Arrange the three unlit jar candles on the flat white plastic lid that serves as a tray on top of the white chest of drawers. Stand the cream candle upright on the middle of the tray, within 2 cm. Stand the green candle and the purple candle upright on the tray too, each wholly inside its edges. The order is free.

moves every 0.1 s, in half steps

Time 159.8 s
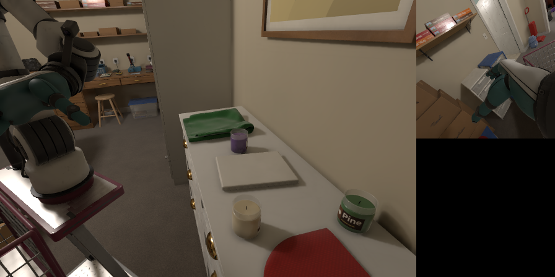C527 R441526311560537429424500435096t515488623i521606624m504606625r487607622e358460403

R496498499
R503504503500498500500
R514512510501496502500
R531526518502492507500
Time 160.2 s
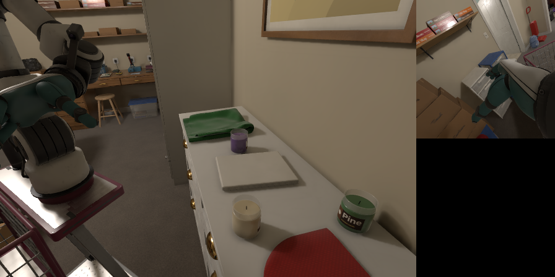C527 R444528313561539431425499434096t515488623i521606624m504606625r487607622e359460402

R547540526503486511500
R558550533507482514500
R563554536508478518500
R565554537509474521500
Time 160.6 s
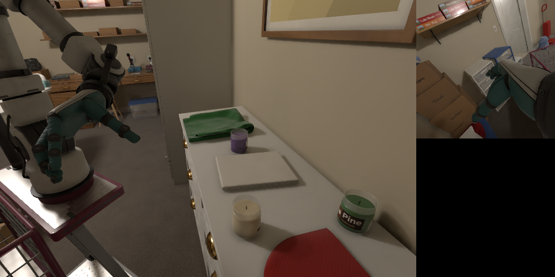C527 R457540320565549442436494424096t515488623i521606624m504606625r487607622e369458394

R563552536509472521500
R560550534509472521500
R556546531509472521500
R554544530509472521500
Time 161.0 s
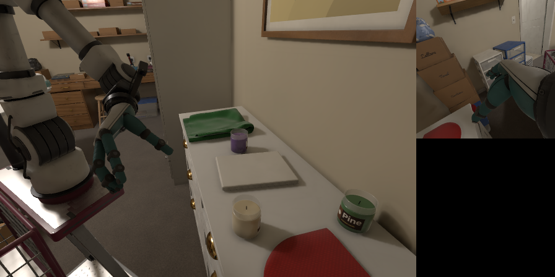C527 R471551328566563459454491412096t515488623i521606624m504606625r487607622e380457388

R554544530509472521500
R552544530509472521500
R554544530509472521500
R554542530509474521500
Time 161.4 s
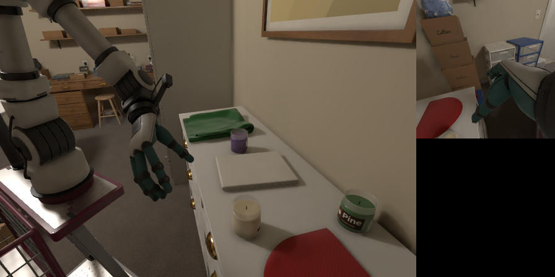C527 R483562336561575476474491404096t515488623i521606624m504606625r487607622e390458383

R558546531509472521500
R558546531509472521500
R562550532509474521500e567518463
R567554535507474520500
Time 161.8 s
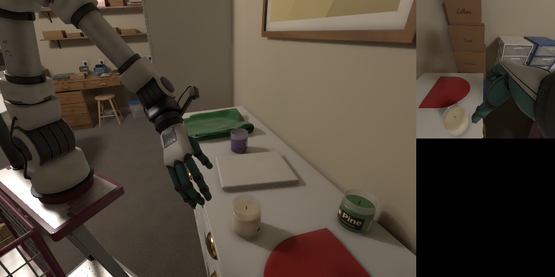C527 R496574343551586493495495400096t515488623i521606624m504606625r487607622e403461376

R569558536508474518500
R565556535508478516500
R557554529507484512500
R542546521504488507500
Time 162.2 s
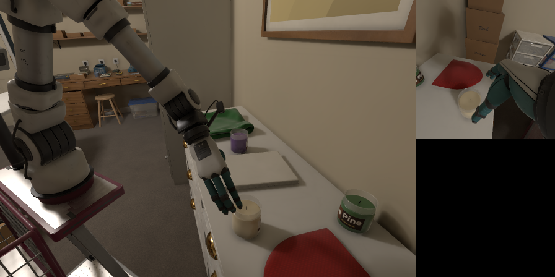C527 R510587350541591504510500400096t515488623i521606624m504606625r487607622e420467369

R524534512
R511518505
hold
hold
hold
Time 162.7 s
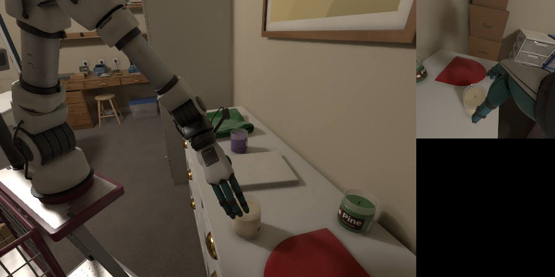C527 R512591352541591505511500401096t515488623i521606624m504606625r487607622e426471368

hold
hold
R494494499
hold
hold
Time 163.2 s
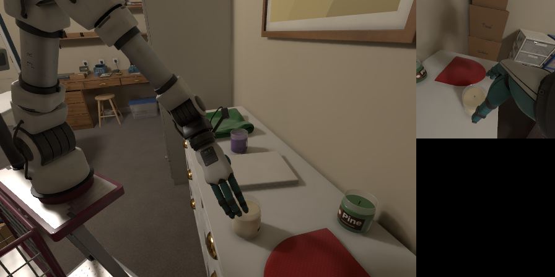C527 R512590351541591505511500401096t515488623i521606624m504606625r487607622e425470368

R499496498
hold
hold
R502506500
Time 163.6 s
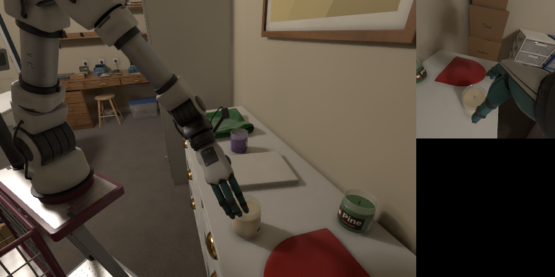C527 R512591351541591505511500401096t515488623i521606624m504606625r487607622e425470368

R506518501e524516485
R514534501
R520546501500500500500
R524550502
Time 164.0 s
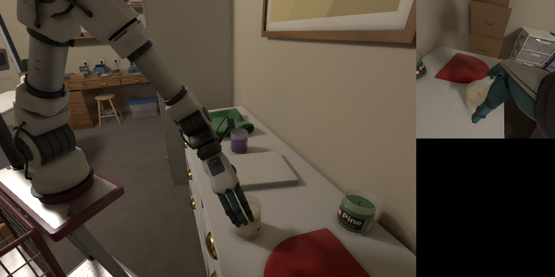C527 R516599352540591505511500401096t515488623i521606624m504606625r487607622e433475365

R522548501
R516538500
R510524500
R504510501
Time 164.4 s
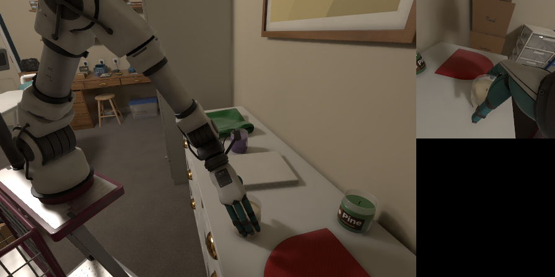C527 R520607352540591505511500401096t515488623i521606624m504606625r487607622e441482363

hold
hold
Rt500504501i500496501m500495500r500495500
Rt500512501i500488501m500488500r500488500
Rt500510501i500486501m500488500r500488500
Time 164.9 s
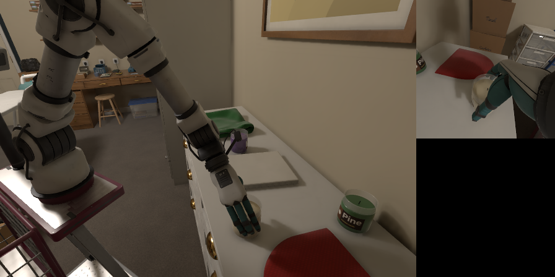C527 R520607352541591505511500401092t515493624i521600626m504601625r488601622e442482363

Rt500513500i500489500m500488500r500488500
Rt500511500i500490500m500489500r500489500
Rt500508500i500497500m500498500r500494500
Rt501516500i500493500m500496500r500497500
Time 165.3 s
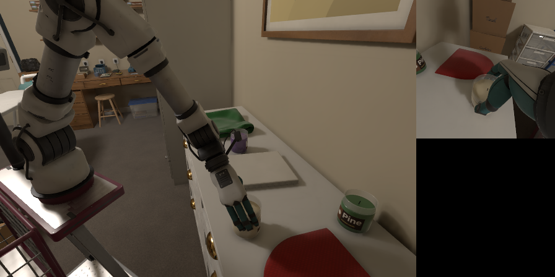C527 R520607352541591505511500401069t515504624i521588626m504590625r488587622e442482363

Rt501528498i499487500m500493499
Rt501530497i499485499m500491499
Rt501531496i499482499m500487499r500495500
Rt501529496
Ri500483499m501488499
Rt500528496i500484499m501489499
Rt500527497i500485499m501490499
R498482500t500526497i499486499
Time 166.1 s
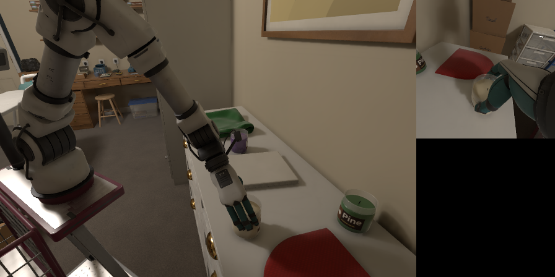C527 R520607352541591505511500401066t516507625i521587626m504590625r487586622e442482363

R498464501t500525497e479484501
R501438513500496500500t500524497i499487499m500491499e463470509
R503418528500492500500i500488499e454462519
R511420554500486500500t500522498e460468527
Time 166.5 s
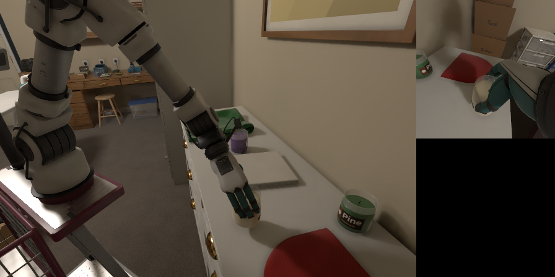C527 R521597355540591506514500401065t515507624i521585625m503590625r487586622e435476365

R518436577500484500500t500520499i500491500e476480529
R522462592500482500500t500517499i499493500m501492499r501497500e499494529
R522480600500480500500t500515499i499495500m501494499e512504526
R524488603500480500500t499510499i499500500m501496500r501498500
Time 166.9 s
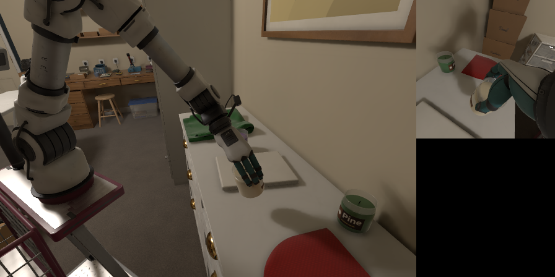C527 R526588374539591511527500404061t515509625i521582625m504588625r487587622e433474372

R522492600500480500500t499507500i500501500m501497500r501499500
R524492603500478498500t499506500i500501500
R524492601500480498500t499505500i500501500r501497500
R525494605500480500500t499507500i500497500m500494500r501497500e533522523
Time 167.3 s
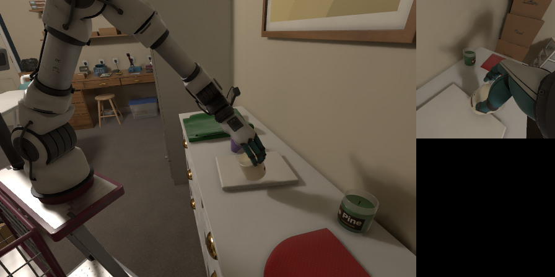C527 R532587396537591516541500409059t515511625i521583625m505587625r487588622e437476378

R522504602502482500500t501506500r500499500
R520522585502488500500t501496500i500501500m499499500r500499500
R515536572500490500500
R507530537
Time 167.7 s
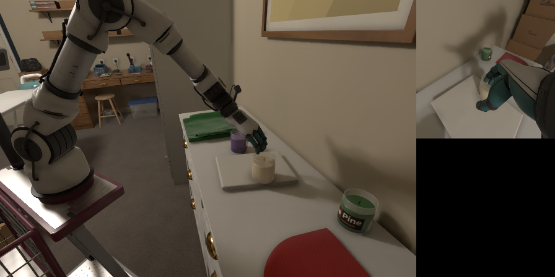C527 R537591415535592519550499414057t515511625i521583625m504584625r489587621e446482384

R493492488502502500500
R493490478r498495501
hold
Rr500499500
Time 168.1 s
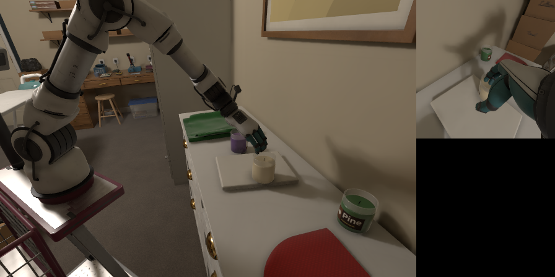C527 R536591414535592519549500413059t515509625i521584625m504584625r487585621e445482383

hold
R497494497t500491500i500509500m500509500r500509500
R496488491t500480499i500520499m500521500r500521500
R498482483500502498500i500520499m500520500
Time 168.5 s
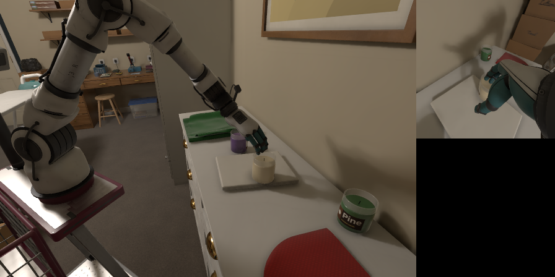C527 R536590413535592520549500413079t515500625i521594626m504594626r488594622e444481383

R498480477500504498500t500488498r500510499
R498482475502504500500r500504500
R497488472502504500500
R497494470500504498500t500499500r500502500
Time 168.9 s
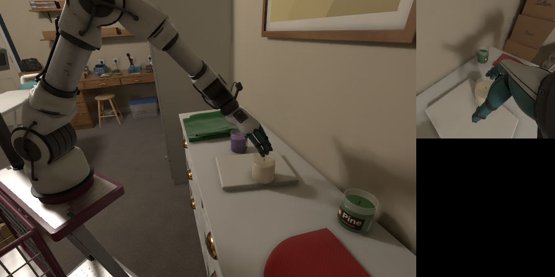C527 R536587408536591520547501412096t515488623i521604625m504606625r487607622e442479381

R497498470500504498500
R499498471500506498500
R499496471
R497496470500504498500
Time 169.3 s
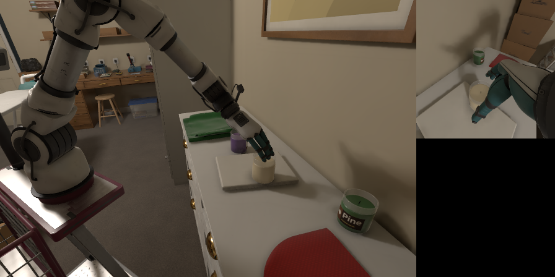C527 R536588402537591519544500410096t515488623i521604625m504606625r487607622e441478379

R497498472
R497498479
R497496487500502500500e503504488
R497496495
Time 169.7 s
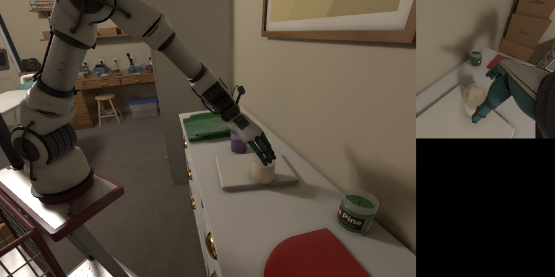C527 R536588397538591518542500409096t515488623i521604625m504606625r487607622e440478377

hold
R498496501
hold
hold
R498496500
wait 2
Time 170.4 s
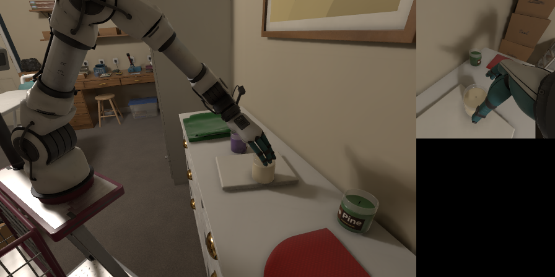C527 R536588398538591518542501409096t515488623i521604625m504606625r487607622e440478377

R503510503
R511528507
R518550511
R521560514
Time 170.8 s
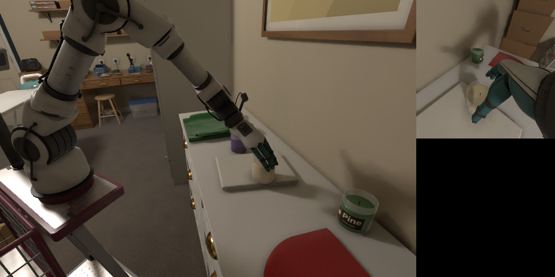C527 R540596399538591518542501409096t515488623i521604625m504606625r487607622e446483378

R520552511
R513534507
R503514505
R498502500
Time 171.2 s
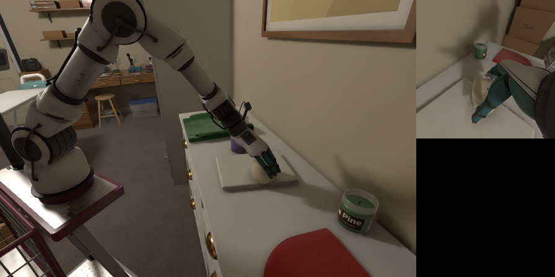C527 R542603401538591518542500409096t515488623i521604625m504606625r487607622e452489379

hold
R498498500t500507501i499500500m500494500r500494500
Rt500513501i500499500m500488500r500488500
Rt500514501i500499500m500488500r500488500
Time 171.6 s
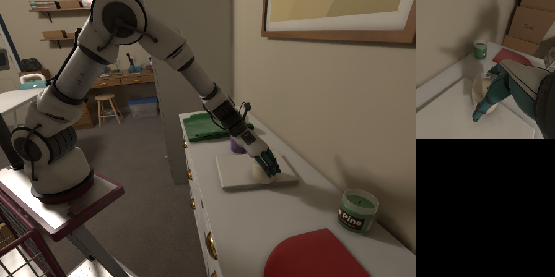C527 R542603401538591518542500409094t515492623i521606624m504597625r488598622e453489379

Rt500501501i500499500m500488500r500488500
Rt500503503i500492502m500499500r500498500
Rt500515505i500485504m500495500
Rt500529503i499482504m500493500
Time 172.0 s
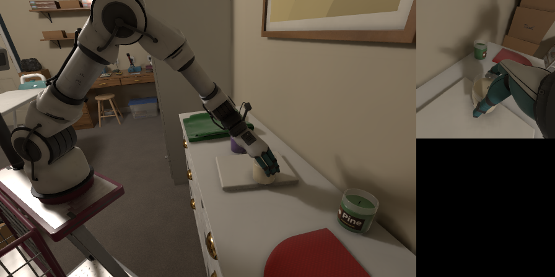C527 R543603401538591518542500409083t515499626i521599626m504595625r488594622e453489379

Rt500530502i499483503m501490500
Rt501526500i499482502m501489499r500499500
Rt501520500i499480502m500488499
Rt501519500i499482502m500488499
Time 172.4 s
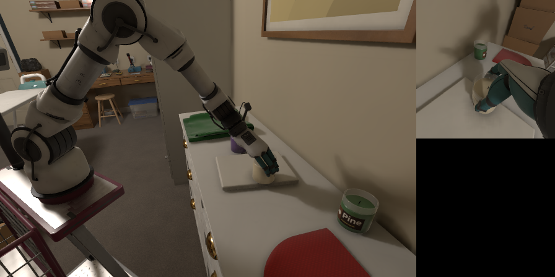C527 R543603401538591518542500409071t515507627i521595627m504593625r488593622e453489379

Ri499486502
hold
R496494499
R495480503
R494464509
R488454530500498498500e483482504
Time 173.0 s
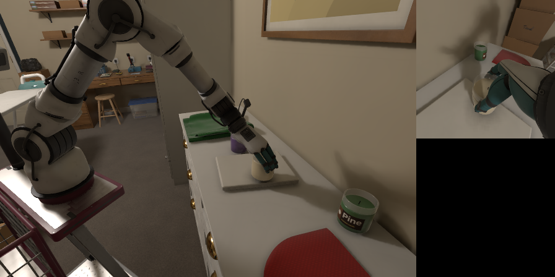C527 R542599402538591518542500409072t515506627i521595627m504592625r488593622e451487380

R481458551500496500500
R475476566500496500500
R477492568500496500500
R481510551
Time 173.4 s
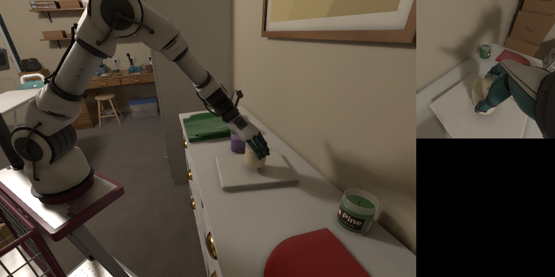C527 R538596416538591519545500411072t515506627i521595627m504592625r488593622e449485384

R490516524500498500500
R494512509
hold
hold
hold
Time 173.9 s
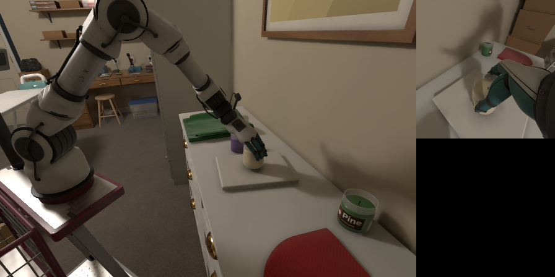C527 R537599418538591520546500411072t515506627i521595627m504592625r488593622e451487386

R498504500
R498512500
R498514500
R498510500
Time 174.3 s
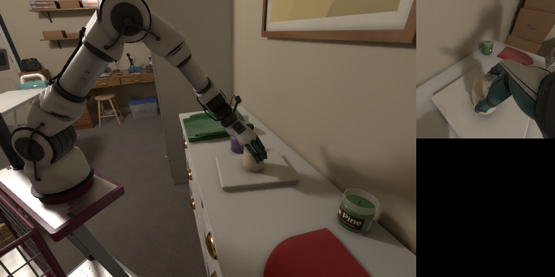C527 R537602418538591520546500411072t515506627i521595627m504592625r488593622e452488387

Ri499487501m500490500
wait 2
R498498500t501515500i500492501m501492500
Rt500505501i500498501m500497500
Rt500499500i500502500m500501500r500501500
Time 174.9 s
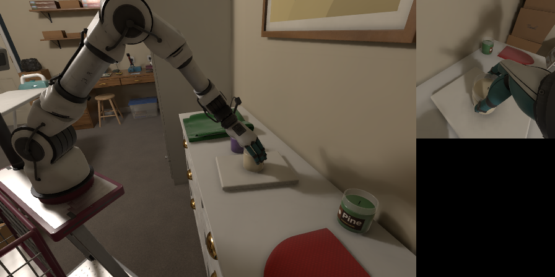C527 R537603418538591519546500411072t515505626i521593627m504592626r488593622e453489387

Rt500497500i500501501m500503500r500504500
Rt500498500i500501501m500505500r500506500
Rt500492499i500505499m500511500r500510500
Rt501490498i500504499
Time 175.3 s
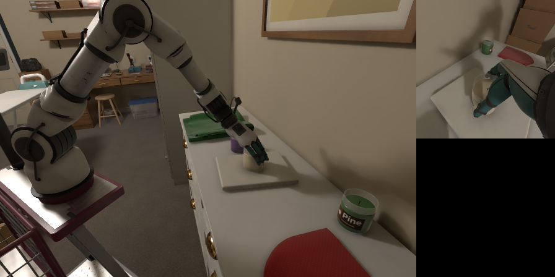C527 R537603418538591519545500411089t514496625i521601626m503598626r487600622e453489387

Rt502491497i500505498m500505499
Rt502492497i499504498
Rt500499499i499502499
Rt499502501i500499501
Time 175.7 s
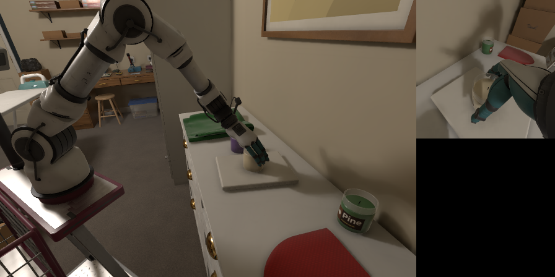C527 R537603418537591519546500411096t516487622i521606624m503603625r487604622e453489387

hold
hold
R495480497t500499500i500501500m501503500r500503500
R494462492
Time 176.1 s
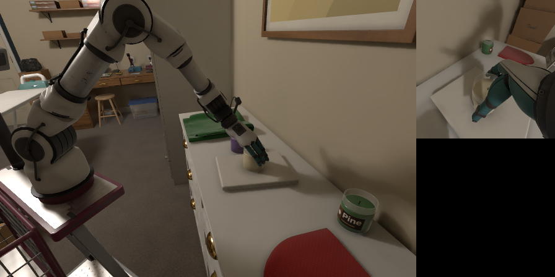C527 R537602418537591520546500411096t515489623i521605625m504604625r487605622e452488387

R497438479e470470480
R505426462500502500500m500501500e464466470
R523434442500504498500
R543452426500506498500
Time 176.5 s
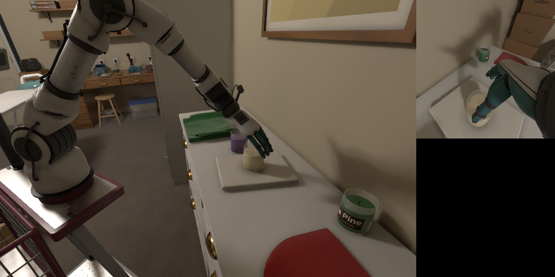C527 R539589410538590519544500410096t515488623i521605625m504606625r487607622e445482382

R556476417500510498500
R561490414500512498500
R560498416500512498500e529528466
R563498413501512496500e532534463
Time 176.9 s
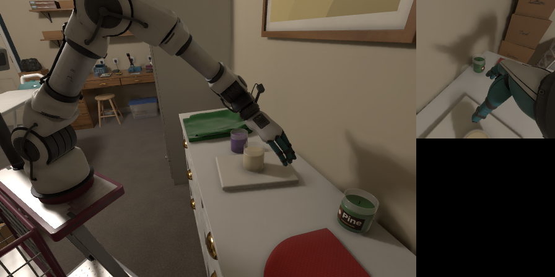C527 R552586392540590516537500407096t515488623i521605625m504606625r487607622e448485375

R563500415501512496500
R563500415501512496500
R562500419501512496500
R562498417501512496500
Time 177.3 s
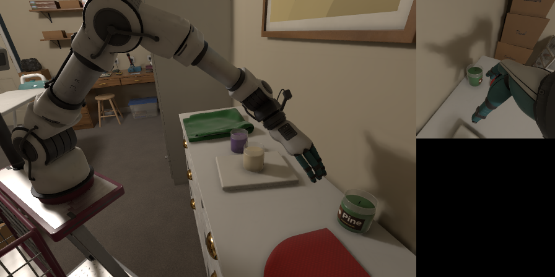C527 R566587374543589514529501404096t515488623i521605625m504606625r487607622e455493368

R563500415501512496500
R562502419499510498500
R559508428499508498500
R551514443501506496500
